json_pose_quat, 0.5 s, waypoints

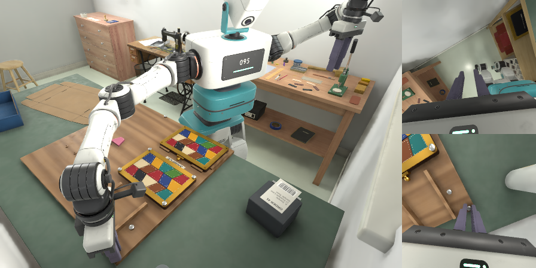R 483 -634 27, 0 0 -100, 97 -25 0, 13. L 329 301 261, 0 0 -100, 0 -100 0, 29. Base. Camera 817 -608 602, -67 42 -61, 52 86 2
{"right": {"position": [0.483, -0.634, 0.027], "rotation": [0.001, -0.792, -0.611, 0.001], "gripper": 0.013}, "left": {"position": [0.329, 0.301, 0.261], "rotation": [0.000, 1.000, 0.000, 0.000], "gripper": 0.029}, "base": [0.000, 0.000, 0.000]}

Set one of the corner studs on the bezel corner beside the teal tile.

{"right": {"position": [0.457, -0.567, 0.067], "rotation": [0.002, -0.792, -0.611, 0.002], "gripper": 0.000}, "left": {"rotation": [0.000, 1.000, 0.004, 0.001]}}
